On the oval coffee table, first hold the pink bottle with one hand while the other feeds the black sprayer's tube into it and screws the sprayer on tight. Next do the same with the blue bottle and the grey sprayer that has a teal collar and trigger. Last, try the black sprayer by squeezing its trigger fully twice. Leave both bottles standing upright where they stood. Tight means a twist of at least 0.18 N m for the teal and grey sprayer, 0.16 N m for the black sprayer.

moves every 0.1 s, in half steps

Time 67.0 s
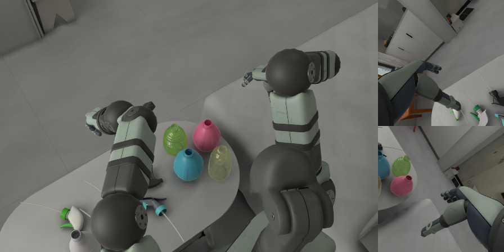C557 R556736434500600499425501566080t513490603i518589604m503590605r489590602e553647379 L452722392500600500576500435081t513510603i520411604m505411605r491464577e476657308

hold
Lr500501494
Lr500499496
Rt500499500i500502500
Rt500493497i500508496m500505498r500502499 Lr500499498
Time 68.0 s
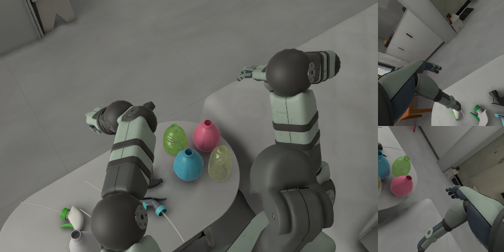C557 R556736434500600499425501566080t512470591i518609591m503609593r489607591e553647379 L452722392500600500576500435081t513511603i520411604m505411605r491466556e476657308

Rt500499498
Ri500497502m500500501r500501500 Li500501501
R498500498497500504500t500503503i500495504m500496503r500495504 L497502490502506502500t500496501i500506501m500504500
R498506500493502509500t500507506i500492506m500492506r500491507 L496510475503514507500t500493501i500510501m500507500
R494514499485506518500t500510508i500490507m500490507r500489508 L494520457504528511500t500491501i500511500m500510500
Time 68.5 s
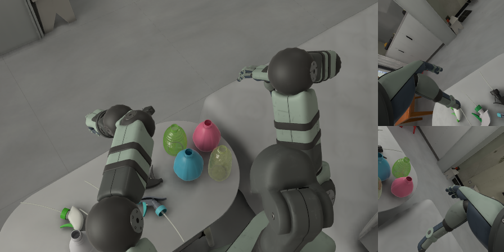C557 R555737434497600496425500566080t512472592i518605594m503606594r489605592e555648380 L451723390498600501572502431078t513507604i520418606m505414605r491466556e474656305

R492526501478508527500t500509507i500495504m500490507r500495504 L495534441504542517500m500511500
R487538504473508534500t500507504i500495503m500495503r500495503 L498548433505552521500t500495500i500500499m500505500
R483548506470510538500t500504502i500497502m500498501r500497502 L505560436507556521500t500495500i500501500m500504500
R479554503468510538500t500503501i500493503m500497501 L512568445507556521500t500498500i501500500m500501500
R477558503468510538500t500495497i500500501m500499501 L515572454507556521500t500488500i500507500m500507499r500500499
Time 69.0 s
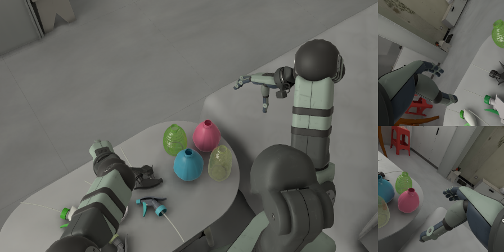C557 R550747435466590473432496573080t512483599i518596600m503597600r489597598e573657395 L451737374482598511532516407061t513498605i520424605m505424605r491466556e460654288

R475562502468510538500t500498499i500499501m500499501 L519574464507554521500t500498500i500501500m500501500
R471566502468512538500t500503502 L520572475507550521500t500490500i499505500m500505500
R470564500470512538500t501518506i500490503m500495501 L520568485505548519500t500503500i500498500m500498501e442558494
R468564497470512540500t500499500i500499500m500500501 L521566493505546519500t500504500i500498500m500498500e445566500
R468558495470510538500t500498499i500501500m500501500 L524566502505546519500
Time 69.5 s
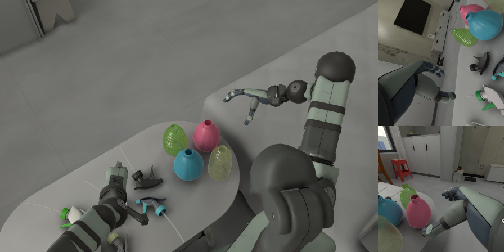C557 R541764435434560455441496580080t513490602i517591602m503594602r489597598e592683408 L456756369473592527483523404054t513493605i520427606m505427605r491466555e445667285

R471552494471510534500t500493498i500505499 L525568508505548519500
R473540492476508529500t500498499i500502499 L527570520507550519500
R477530491480508523500 L528572530507554521500
R481520491485506518500e536562489 L528572541507556523500
R485514494490504515500 L529568551507556523500
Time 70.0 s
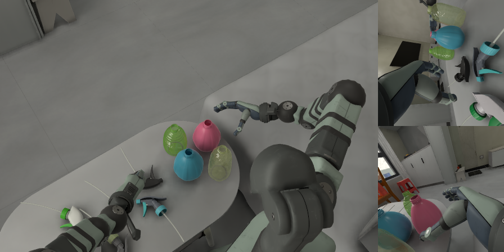C557 R533773433419531450447500585080t513483600i518595600m503596602r489597598e607707407 L464775376473585545437520425058t513496605i520426606m505425605r491466555e439686295

R490506497495504509500 L523554550507548519500
R496500497497502506500 L517534539506534513500
R497498495497500504500 L509518522503520507500
R498498498
hold
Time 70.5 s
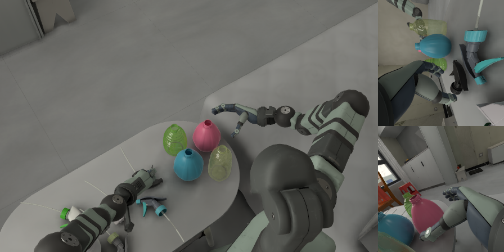C557 R532775433417524450448500586080t513483600i518595600m503596602r489597598e610712405 L468784386479581555417515446058t513496605i520426606m505425605r491466555e442695304

hold
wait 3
L498498498
hold
hold
hold
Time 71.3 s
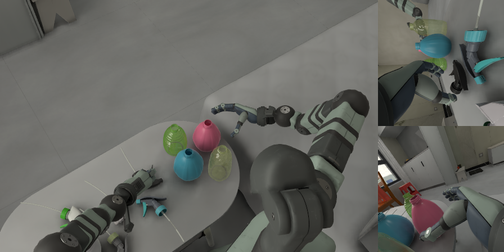C557 R532774433417524450448500586080t513483600i518595600m503596602r489597598e610712405 L468784385479581555417515446058t513496605i520426606m505425605r491466555e442695304

R493498495 L499506506t500497500i500503500m500504500
R481502489 L496518514t500496500i500504500m500505500
R470504485502502500500 L493530521t500496500i500504500m500505500
R464506485 L492536527498498500500t500496500i500504500m500505500
R464506483 L492532525t500496500i500505500m500505500
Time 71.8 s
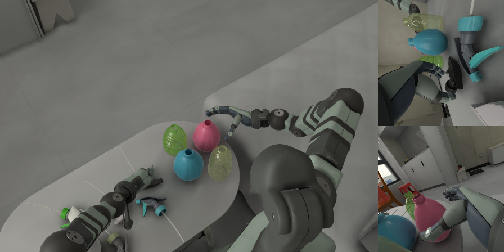C557 R526776430416524451449499586080t513483600i518595600m503596602r489597598e607713407 L466790390479581554418515445048t513492605i520430605m505431605r491466555e443701308

R468506483 L493526519i500505500m500505500
R474502486 L494518511t500496500i500505500m500505500
R481502489 L497510506t500496500i500505500m500505500
R487502490 Lt500496500i500505500m500505500
R491500493 Lt500496500i500506500m500505500
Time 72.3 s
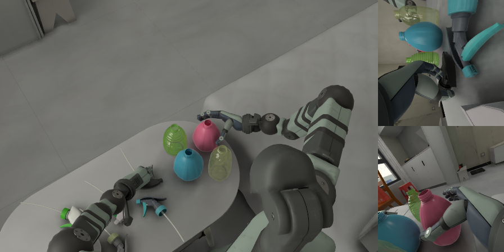C557 R519778427416524451449500586080t513483600i518595600m503596602r489597598e601713410 L465794393478581554418515445035t513486605i520438606m505439605r491466555e445706310

R495498495 Lt500495500i500506500m500505500
Lt500495500i500506500m500505500
Lt499500500i500506500m500499500
Lt500492499i500504499m500503499
Lt501478494i499509497m500510496r500500498
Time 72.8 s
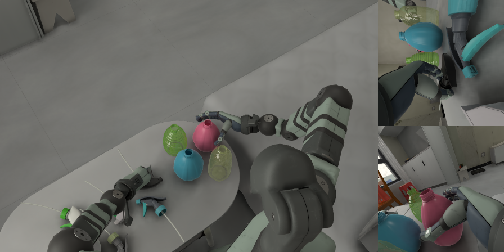C557 R519778427416524451449500586080t513483600i518595600m503596602r489597598e601714410 L465794393478581554418514445028t512484605i520446606m505442606r491466555e445706310

Lt503473491i498509496m500513494
Li498509497m499513495r500500497
Lt502474491i498512496m499516494
Lr500500498
Li499513496m500517494r500500498
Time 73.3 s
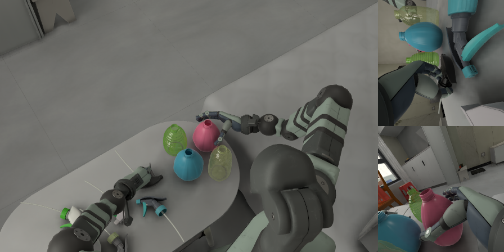C557 R519778427416524451449500586080t513483600i518595600m503596602r489597598e601714410 L465794393478581554418514445024t514481604i520446605m504442605r491466552e445706310

R500496498 Lt501473491r500500498
Lt502472490i498513496r500499498
R501496496 Lt502471490m500517493r500499498
Lt502470489r500499498
Li498514495
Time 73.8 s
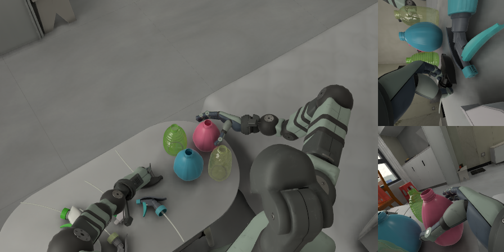C557 R519777427416524451449500586080t513483600i518595600m503596602r489597598e601713410 L465794393478581554418515445024t514481604i520447605m505443606r491465548e445706310

Lt502469488m499518492r500499499
Rt500503502i500498501m500497502r500496502 L502488500t502468488r500499499
Rt500505503i500497502m500495503r500495503 L501470504499498496500t502467487
Ri500497502m500495503r500495503 L506442513494492487500i497515495m500519492e499468496
Rt500505502i500497502m500494502r500495502 L511414522486484474500t502466486i497515494m500519491e501450492
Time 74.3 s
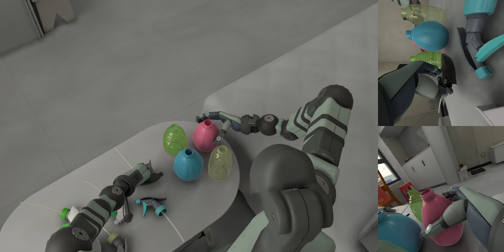C557 R519777427416524451449500586080t512487602i518593602m503592604r490592601e601713410 L466788395481583552420517443024t513481604i520447605m505443605r491464547e445701309

Rt500505502i500496502m500494501r500494501 L518398531481478463500e507446495
Ri500496502m500495500 L525394536478476456500e508456497
Rt500503501i500496502m500495500r500495500 L533396539476474454500
Rt500503501m500495500r500495500 L537400540478474454500t505465485
Ri500497501m500494500r500495500 L544404543478476454500
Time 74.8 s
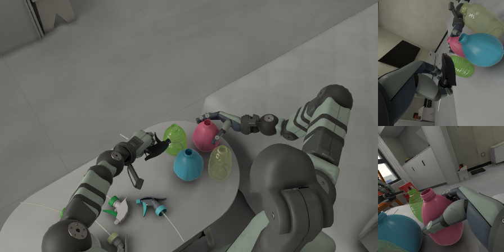C557 R519777427416524451449500586080t512492604i517588605m503584605r490585602e601713410 L474762404506594532445530422024t512481604i520447605m506443605r491464547e447690309

Rt500498499i500496500m500495500r500501500 L550408544479476452500
Ri500495500m500499500r500501500 L554414544479476452500
R500500498i500495500m500501500 L560418545479476452500
R500504498t500499500i500494500 L564424544477478450500
R500504500i500494500 L569432540477478448500
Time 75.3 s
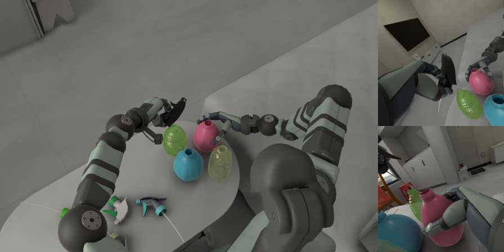C557 R519778427416524451449500586079t513489603i517580605m503582605r490585602e600714410 L491739416543589517477529407024t513481604i520447605m506443605r491464547e455688316

R500502500i500495500 L573442537475478448500
R500500498i500495500 L574456531476478446500
Rt500509502m500497500r500498500 L573472525476478446500
Rt500523504i500489500m500493500r500496501 L570488516475480448500
Rt500536503i499481499m500489500r500494501 L560498507480484459500
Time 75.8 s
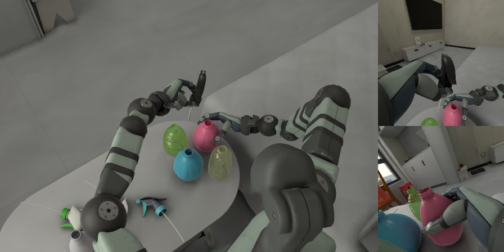C557 R519779427416524451449500586074t514491604i518576605m503581605r490584602e600714410 L511728424578562511507510401024t513481604i520447605m506443605r491464547e462695323

Rt499537502i499479499m500488500r500493501 L540504500484488469500
Rt499539501i499475497m500485499 L523504497490492482500e499528504
Rm500485499 L508502497497496493500e500516502
hold
Rt498538500r501494501
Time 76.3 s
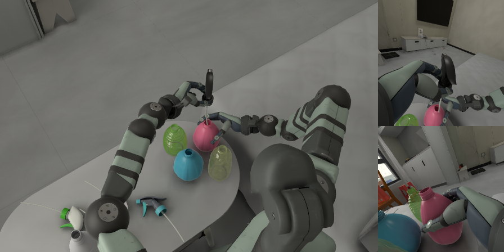C557 R519778427416524451449499586070t514494605i518574605m503579605r489583602e600714410 L518729425586550512514500401024t513481604i520447605m506443605r491464547e463700324

hold
L500500500504500499500
L500504502510500497500
L497512504512502498500t505466486m498520491
L497520506514502498500
